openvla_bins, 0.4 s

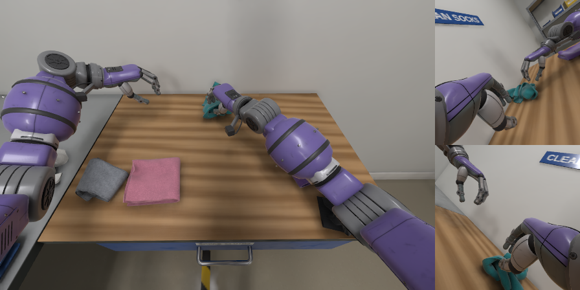R -13 -136 603, -34 12 93, -44 -90 -5, 22, tips 15 28 125, 21 66 125, 4 65 126, -12 66 122. L -218 -161 565, 39 38 84, -75 66 5, 32, tips 15 -23 125, 21 -70 126, 4 -71 125, -13 -71 122. Base. Head 0 50. Camera 1254, 0 -64 -77

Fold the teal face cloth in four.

126 127 130 128 127 128 58 128 128 128 128 128 128 128 128 128 128 128 128 126 129 126 128 131 130 85 128 128 128 128 128 128 128 128 128 128 128 128 128 128 128 128 128
